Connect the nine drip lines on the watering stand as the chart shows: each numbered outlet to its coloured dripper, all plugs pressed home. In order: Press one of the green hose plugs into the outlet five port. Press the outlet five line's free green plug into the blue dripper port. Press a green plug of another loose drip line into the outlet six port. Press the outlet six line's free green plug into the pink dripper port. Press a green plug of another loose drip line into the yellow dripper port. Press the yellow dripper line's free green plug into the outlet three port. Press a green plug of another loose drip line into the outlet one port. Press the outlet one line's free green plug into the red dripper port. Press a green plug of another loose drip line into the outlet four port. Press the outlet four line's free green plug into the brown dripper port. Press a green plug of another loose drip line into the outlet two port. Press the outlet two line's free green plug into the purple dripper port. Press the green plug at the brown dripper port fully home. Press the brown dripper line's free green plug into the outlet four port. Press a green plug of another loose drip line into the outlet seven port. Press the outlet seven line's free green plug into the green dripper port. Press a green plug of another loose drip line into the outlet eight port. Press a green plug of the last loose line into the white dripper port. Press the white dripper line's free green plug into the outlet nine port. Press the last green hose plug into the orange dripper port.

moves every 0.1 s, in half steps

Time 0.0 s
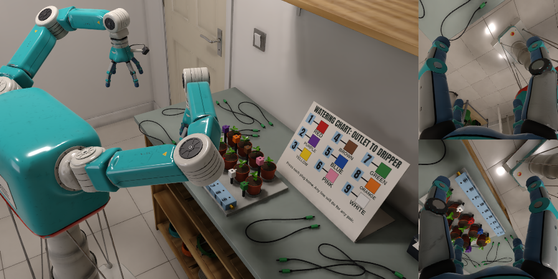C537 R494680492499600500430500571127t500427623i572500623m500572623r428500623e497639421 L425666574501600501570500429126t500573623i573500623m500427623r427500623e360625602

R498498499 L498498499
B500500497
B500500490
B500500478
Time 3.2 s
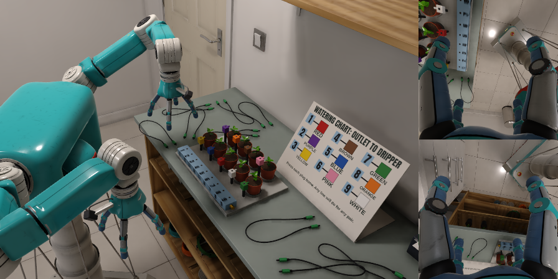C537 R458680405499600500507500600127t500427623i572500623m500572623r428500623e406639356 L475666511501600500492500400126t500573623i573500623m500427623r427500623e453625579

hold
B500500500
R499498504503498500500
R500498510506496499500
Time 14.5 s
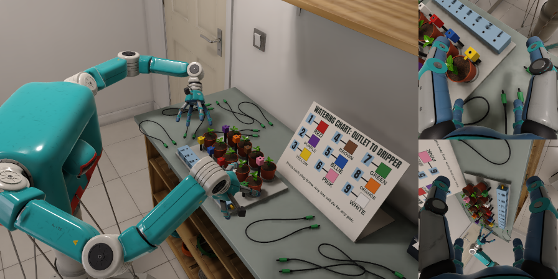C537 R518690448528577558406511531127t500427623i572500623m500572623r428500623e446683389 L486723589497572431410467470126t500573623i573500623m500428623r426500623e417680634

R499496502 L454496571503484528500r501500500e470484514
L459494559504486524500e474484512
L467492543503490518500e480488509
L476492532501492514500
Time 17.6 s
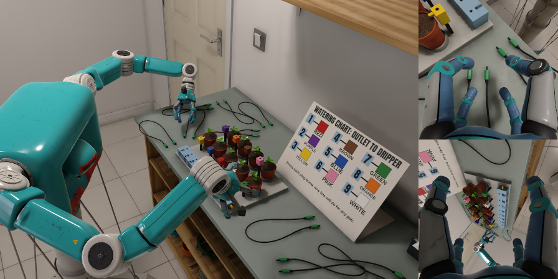C537 R518690448528577558406511531127t500427623i572500623m500572623r428500623e446683389 L476732604490572431423451460061t500539623i535500623m500465624r466500623e410681637

Lt500483495i473500490m500527490r526500490
Lt500494500i496500500m500503500r503500500
L500500497t500490501i495500502m500505502r505500502
L499504494500502500500t500493502i503500504m500497504r496500504
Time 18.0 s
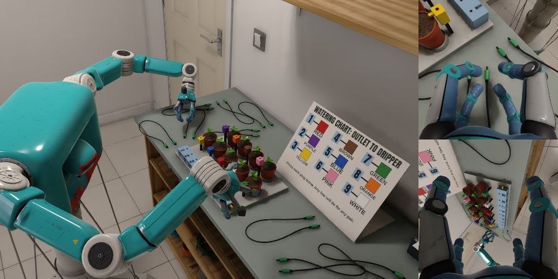C537 R518690448528577558406511531127t500427623i572500623m500572623r428500623e446683389 L476732604490572431423451460037t500528622i523500622m500477622r477500621e410681637

L499506492t500491501r501500502
L499506492500502500500t500496500i496500500m500504500r504500500
L499506492500502500500t500495498i490500497m500510497r509500497
L499506492500502500500t500486493i478500489m500523489r522500489
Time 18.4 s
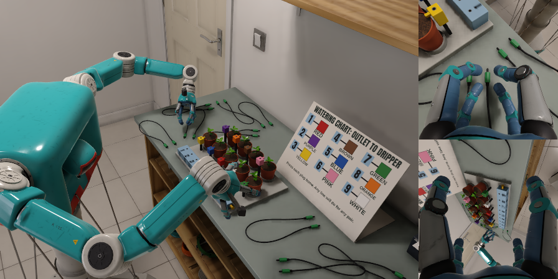C537 R518690448528577558406511531127t500427623i572500623m500572623r428500623e446683389 L476734602489572431422451461026t500520623i519500622m500481623r481500622e411682636

L499512492500502500500t500498499i498500499m500502499r502500499
L499558494500502500500t500494498i493500497m500507497r508500497
L498608499t500507504i511500506m500489505r489500506
L497590500r492500504
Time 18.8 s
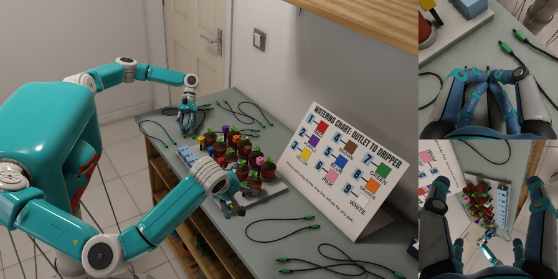C537 R518690448528577558406511531127t500427623i572500623m500572623r428500623e446683389 L477746601488572431422451462010t500513620i511500619m500489619r489500619e413690634

L498536499t500506503m500491504
L497498500m500490504r490500504
Lm500488505r488500505
Lm500487505r487500505
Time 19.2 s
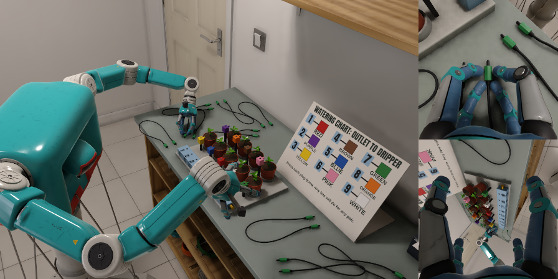C537 R519690449528577558406511531127t500427623i572500623m500572623r428500623e446683389 L477747601488572432422451462019t500519623i519500623m500487621r487500621e413690634

Lm500487505r488500505
Lm500486505r487500505
Lm500486505r486500505
L496504499t500498499i498500499m500494502r495500502
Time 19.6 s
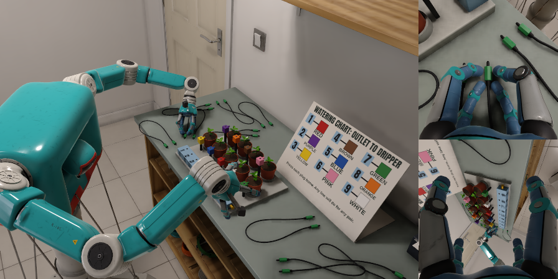C537 R518690448528577558406511531127t500427623i572500623m500572623r428500623e446683389 L477746601488572432422451462021t500519623i519500623m500485622r485500622e413690634

L495502496t500492496i489500495m500506497r506500497
L497502495t500486493i481500490m500516492r516500492
L497504495t500482490i475500484m500524485r524500485
Lt500489494i484500490m500518489r518500489
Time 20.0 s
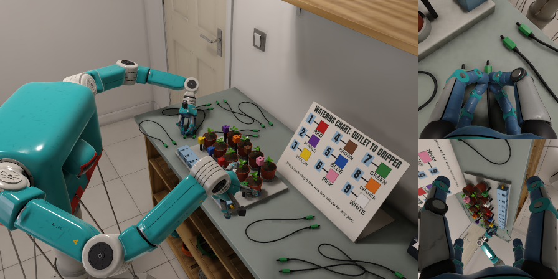C537 R518690448528577558406511531127t500427623i572500623m500572623r428500623e446683389 L477747600488572432422451462004t500507618i506500617m500490619r490500619e413691634

L498500499t500491494i485500490m500520486r521500486
Lt500490494i483500489m500522485r522500484
hold
Lr523500484
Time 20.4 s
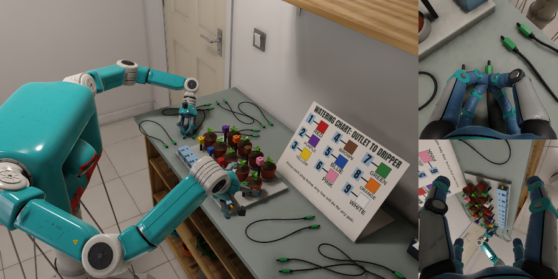C537 R518690448528577558406511531127t500427623i572500623m500572623r428500623e446683389 L477747600488572432422451462001t500506617i506500617m500491619r490500619e413691634

L497498500i482500488m500522484
L497494500t500490494
L498484499m500523484
L498472499r524500483
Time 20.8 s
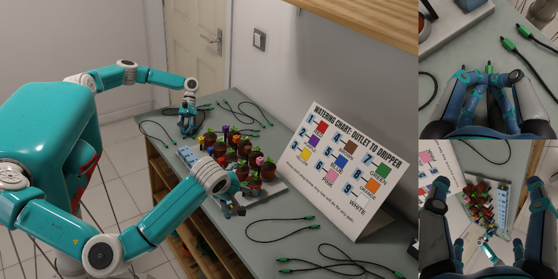C537 R518690448528577558406511531127t500427623i572500623m500572623r428500623e446683389 L477746600488572432422451462001t500506618i505500617m500491620r490500620e413690634

L497464500t500489493i482500487m500523483
L497466500i481500487
L500478500m500524482
L500490500
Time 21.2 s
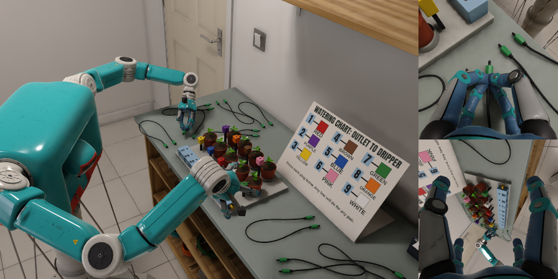C537 R518690448528577558406511531127t500427623i572500623m500572623r428500623e446683389 L477741600488572432422451462001t500506619i505500618m500491620r491500620e412687635

Lt500488492r525500482
hold
L498490499i481500486
L495466496
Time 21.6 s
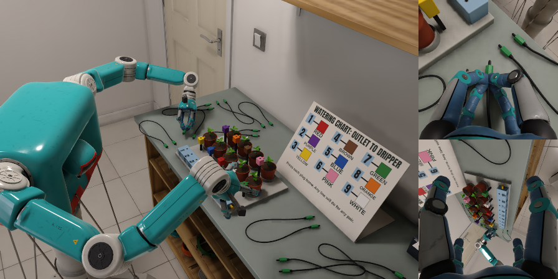C537 R518690449528577558406511531127t500427623i572500623m500572623r428500623e446683389 L477740600488572432422451462001t500506619i505500618m500491620r491500620e412687635

L493440486504502493500
L486422467516508469500
L482412446529516446500
L481416419538522438500
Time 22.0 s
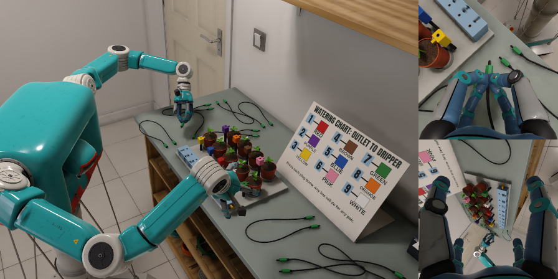C537 R518690449528577558405511531127t500427623i572500623m500572623r428500623e446683389 L475725593500581441411473463001t500506619i505500618m500491620r491500621e404673639

L486426398543526439500
L494442381544528443500
L505454377546528447500
L517466382548526454500
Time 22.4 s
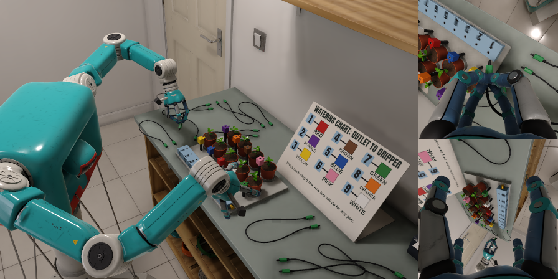C537 R518690448528577558406511531127t500427623i572500623m500572623r428500623e446683389 L474713570528590467404523481001t500506619i505500618m500491620r491500621e408665638

L530474385550524458500
L543486385552524462500
L551494381558524465500
L557510387564524467500
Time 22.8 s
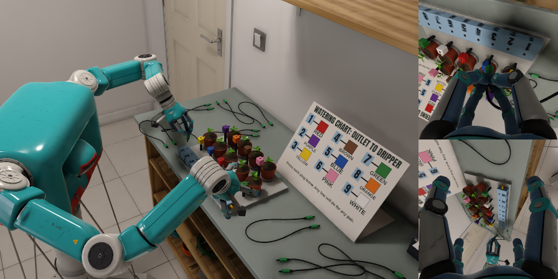C537 R519690448528577558406511531127t500427623i572500623m500572623r428500623e446683389 L484710546549587495414550513001t500506619i505500618m500491621r491500621e442679618

L561524392570524469500
L553540414560518477500e581488362
L543554439544512484500e547488399
L528556466525508492500e521508440
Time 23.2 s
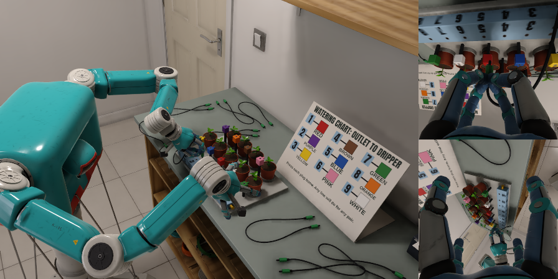C537 R519690448528577558406511531127t500427623i572500623m500572623r428500623e446683389 L496718528565573522427551546001t500506619i505500618m500491621r491500621e461678588

L513552485e505524473
L505532497500500500500i482500487m500523483r524500483
L500512500t500493496i488500493m500517489r518500489
hold
